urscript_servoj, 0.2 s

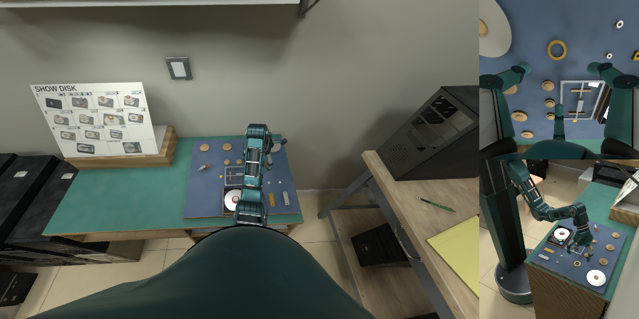R joints 0 29 95 -13 -87 -163, 577 -25 930, -1 0 -100, -94 35 1, 102, tips 0 -60 152, 51 30 152, -51 30 152. Torso joints 690. Base. Head 7 54. Camera 103 9 1575, 58 7 -81, 12 -99 0
servoj([0.0009, 0.5092, 1.6589, -0.2253, -1.5142, -2.8525])
rq_move(79)
set_thumb([0.000, -0.060, 0.152])
set_index([0.051, 0.030, 0.152])
set_middle([-0.051, 0.030, 0.152])
set_torso([0.690])
set_base([0.000, 0.000, 0.0000])
set_head([0.1218, 0.9430])

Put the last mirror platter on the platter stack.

servoj([0.0456, 0.6441, 1.4017, -0.2031, -1.3747, -2.8628])
rq_move(78)
set_index([0.052, 0.030, 0.152])
set_middle([-0.052, 0.030, 0.152])
set_base([0.000, 0.000, -0.0006])
